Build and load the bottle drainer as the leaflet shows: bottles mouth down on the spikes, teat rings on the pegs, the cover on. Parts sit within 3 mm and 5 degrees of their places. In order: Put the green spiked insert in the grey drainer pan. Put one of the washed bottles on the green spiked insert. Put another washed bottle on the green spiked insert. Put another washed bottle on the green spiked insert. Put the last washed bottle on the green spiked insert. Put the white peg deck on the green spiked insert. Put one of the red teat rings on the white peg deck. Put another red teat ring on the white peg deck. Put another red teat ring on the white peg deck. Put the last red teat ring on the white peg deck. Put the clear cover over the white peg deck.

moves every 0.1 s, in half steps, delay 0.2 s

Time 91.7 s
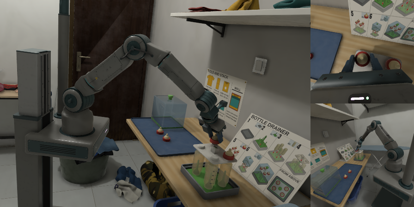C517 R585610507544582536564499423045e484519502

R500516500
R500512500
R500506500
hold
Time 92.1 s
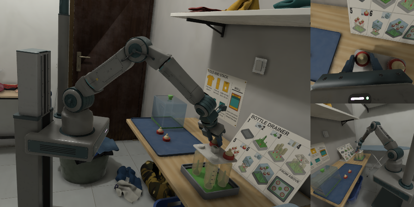C517 R585614507544582536564499423045e486521501

hold
R500500500500500500520
hold
hold
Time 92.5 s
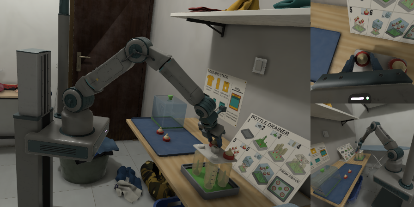C517 R585614507545582536564499423045e486521501

hold
hold
hold
R493470495
R484440491
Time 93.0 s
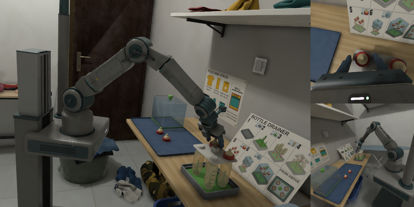C517 R585614507545582536564499423065e486521501

R469414496
R457420510
R448458541500504500500
R440506570500508500500
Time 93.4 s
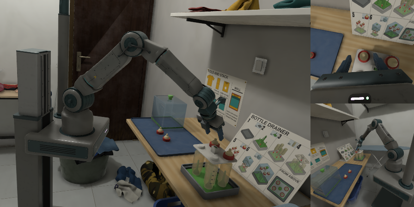C517 R580600506545582536564499423065e477513504

R442538588499510502500
R443546589499508502500
R443548589500508500500
R443548589500508500500
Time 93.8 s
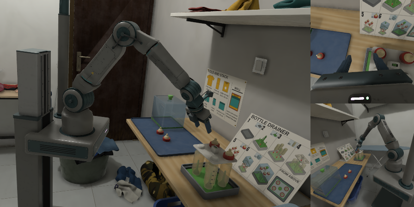C517 R568605522547582533559499419065e470506511

R443548589500508500500e488492508
R444548587500508500500
R446546584500508500500
R446546582500508500500
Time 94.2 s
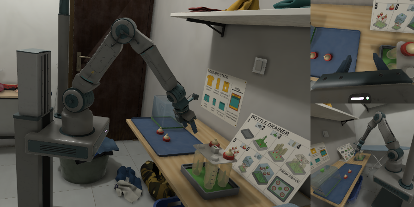C517 R557615540549582530554499416065e467504513

R446546582500508500500e532534429
R445546581502508501500e547546429
R446544588503506499500
R446546594501506498500
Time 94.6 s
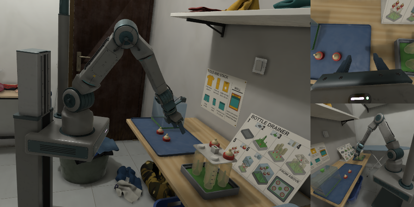C517 R545624556550582527549499413065e473510502

R445548590500508500500
R444548587500508500500
R448544578500508500500
R456538568500506500500
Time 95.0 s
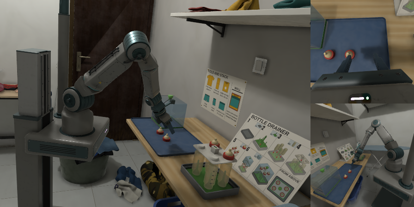C517 R534634574552582525544499410065e486520504

R472522542500504500500
R488510519
hold
R501500498
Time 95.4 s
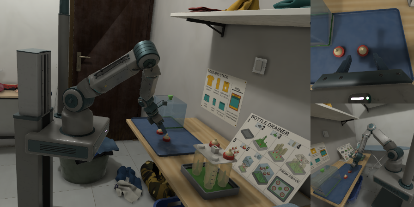C517 R528639584553581523542499409065e493526511

hold
R506506502
R520524504
R533542509
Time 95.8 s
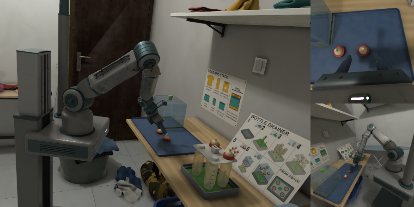C517 R528640584553581523542499409065e493527511

R538552512
R534548512
R525536508
R515522506
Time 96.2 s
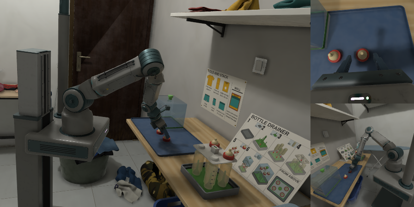C517 R535649586553582523542499409065e500536512

R506510502
hold
hold
R500500500500500500473
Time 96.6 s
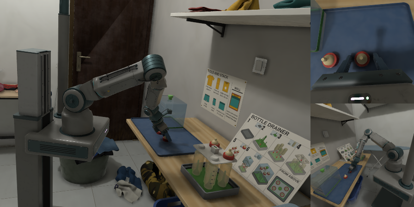C517 R537652586553581523542499409065e502539513

R500500500
hold
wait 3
R501468492500500500490e483478489
R503438482e461444479
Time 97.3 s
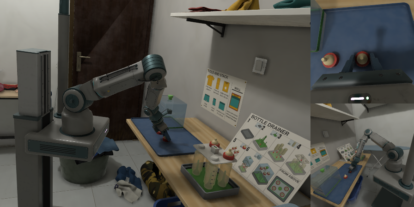C517 R537652587553581523542499409045e502539513

R510418456
R515420433
R522430412
R523440399502502501500
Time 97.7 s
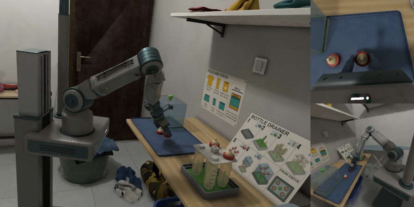C517 R539638579553581523542499409045e492526507

R524450395
R527454394
R525454393
R525454393
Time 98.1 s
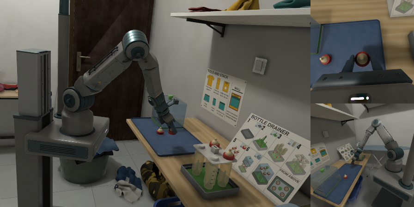C517 R543628561553581523541500409045e476513499

R525456393
R527456394
R527454394
R525452393
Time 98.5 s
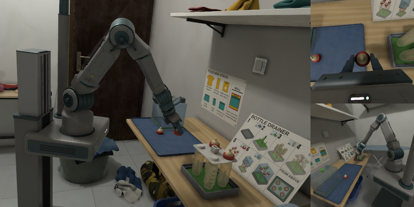C517 R548619539553582523541500409045e463504503

R523454393500502500500
R524456391
R528460392
R530466391
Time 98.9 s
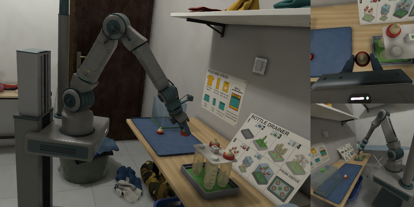C517 R553609518553581523541500409045e459501508

R535476389
R542484390
R547498392
R552508396
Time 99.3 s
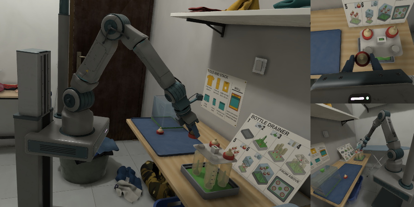C517 R560603496553581523540500409045e462504502

R548518410
R543518429499502497500e536540456
R525514461
R511504485
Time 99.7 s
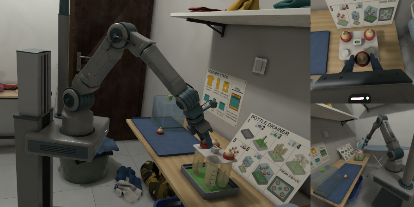C517 R570605476553582523541500409045e472512493

R501500498500500500500
R500498500
hold
hold
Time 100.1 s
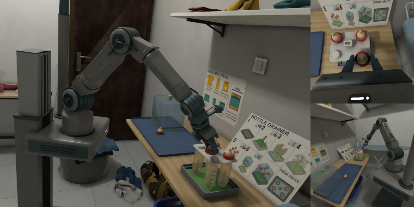C517 R572606473554581523540499408045e472513491

R512502507
R524506510
R530512512
R526516511498500499500
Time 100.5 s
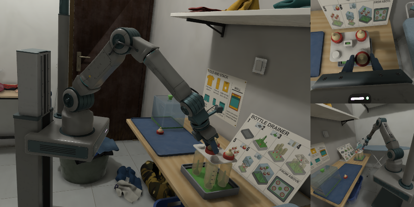C517 R574606473554581523540499408045e474514492

R517520507
R508526506
R503526503
R502520501
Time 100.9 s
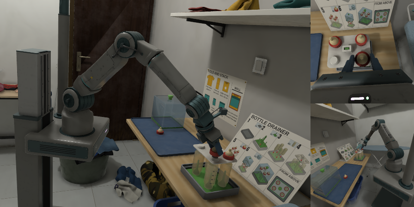C517 R578609475554581522540498408045e478517492

R500516500
R500514500
R500510500
hold
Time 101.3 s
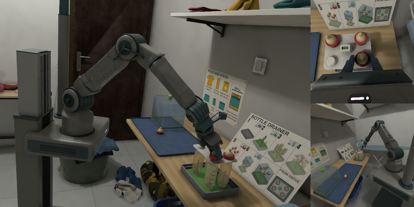C517 R579613476554581522540498408045e479519491

hold
hold
R500500500499500502520
hold
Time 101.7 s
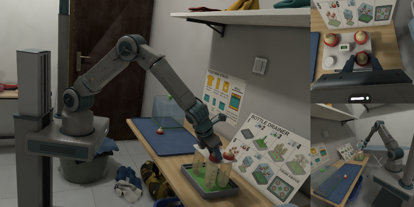C517 R579614476554581522540498408045e479519490

R500500500500500500500
hold
hold
hold
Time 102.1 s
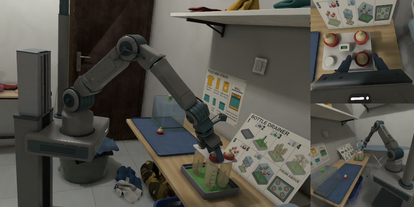C517 R579614476554582522540498408065e479519491

R483474495
R462448493
R439428505
R430436532
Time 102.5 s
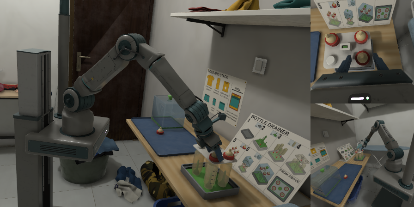C517 R574608475554581522540498408065e475515492

R434464566500496500500
R444498594500494500500
R453522606501494503500
R461530609501494503500
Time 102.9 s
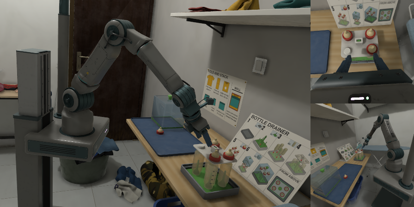C517 R562602486554581523541498409065e463505499

R463532610500494500500
R463534610500494500500e485488515
R461534609
R462532606500496500500
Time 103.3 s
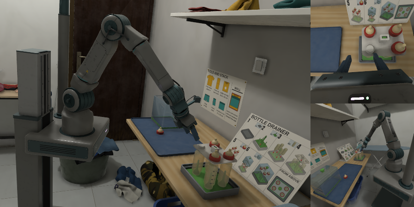C517 R554608508553581525545498411065e460502504

R462532608500494500500
R463532604
R470526587502496501500
R476520568502496501500
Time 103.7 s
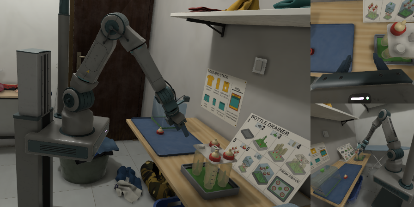C517 R546615529552582526548498412065e459501506

R481518557e518530425
R481518557500496500500e526542407
R474520572e539552417
R467524595500496500500
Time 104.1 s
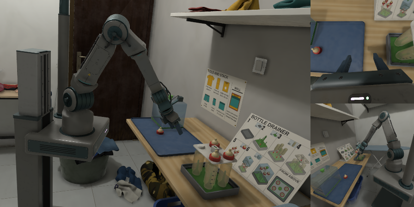C517 R542620542550582527549499413065e463506493

R463530610500494500500
R463532610500494500500
R463534610502494501500
R463534608
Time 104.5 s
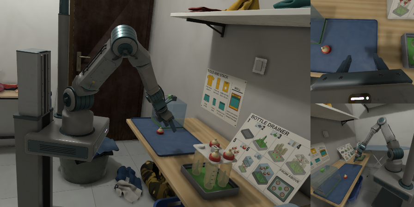C517 R535625562550582529552499415065e475516489

R462534608500496500500e578556552
R462534608500496500500
R462534608500494500500
R462534606500494500500
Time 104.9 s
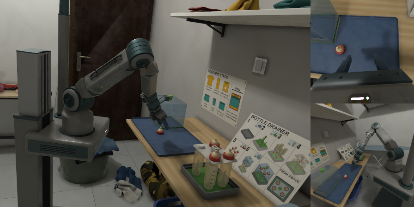C517 R526633587549582531555499416065e491527499

R464530596e547544580
R471524579500496500500e536540569
R483514547
hold
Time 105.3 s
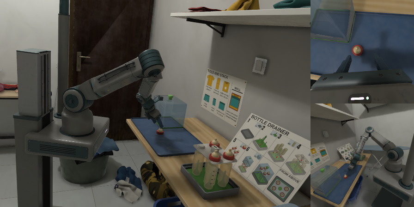C517 R520639605548582532557499418065e500536515

hold
hold
hold
R513520505
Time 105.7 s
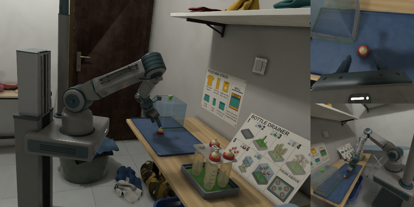C517 R519639606548582532558499418065e501537518

R528540512
R535554519
R533550520502502501500
R522540514
R516528509
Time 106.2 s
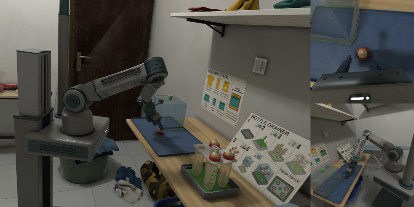C517 R524647608547582532558499418065e506545521

R507514505
hold
hold
hold
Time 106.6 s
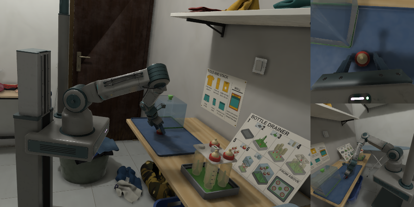C517 R527652610547582533557500418065e508549522

R500498500498500499473
Re502504496
R500500500
hold
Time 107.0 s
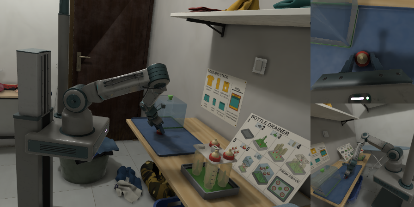C517 R527652610548582532557499418045e507549523

hold
hold
R503470493502500501490
R506438481
R512418455
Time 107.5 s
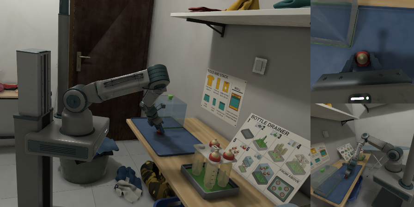C517 R527652610548582532557499418045e507548521

R518426432500502500500
R524442421500512500500e454440438
R524460421500522500500e463458448
R525468413500526500500e461462449
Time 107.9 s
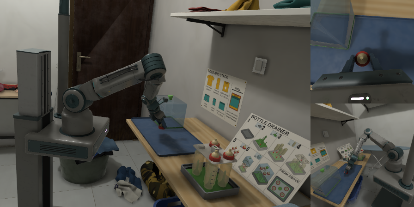C517 R531636598549582531554500416045e498533510

R530466398498524499500e450456442
R532462388500522500500e444454438
R531462389500520500500e440456442
R533464390500520500500e436458450
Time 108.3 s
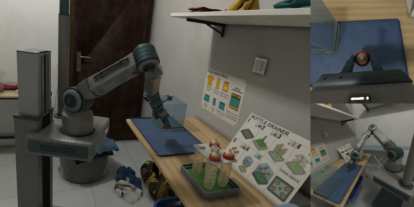C517 R536630581553582523541499409045e489525499

R531464389500520500500e433460457
R531464389500520500500e433460463
R530464391500520500500e436464471
R533462390500520500500e438466478
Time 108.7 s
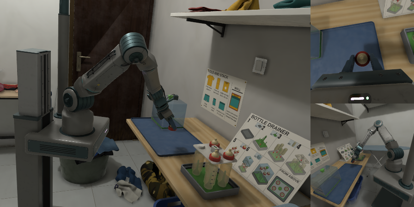C517 R543621556556582515526500404045e475516489

R533462390500522500500e442470482
R530466396500524500500e451476488
R528468401500528500500e463484491
R528472406498526499500e470490488
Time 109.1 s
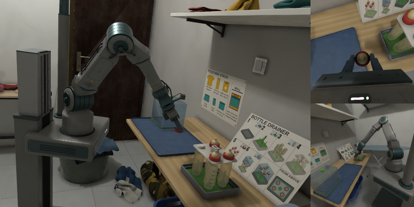C517 R548615537557582508514500401045e464510485

R531472405498522499500e475496481
R538474399500514500500e479506467
R541476396500508500500e484518454
R544482406500504500500
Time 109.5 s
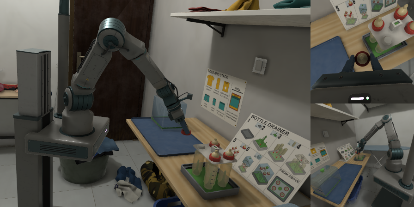C517 R554609517558582499497500400045e458510481

R538490425498504499500
R525496456
hold
R501498498
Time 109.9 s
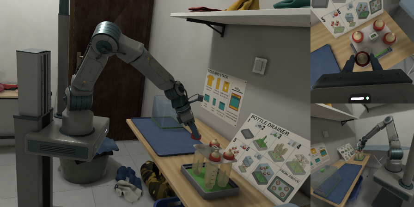C517 R562606500557582497494500400045e458514473

hold
hold
R513506499
R527514498
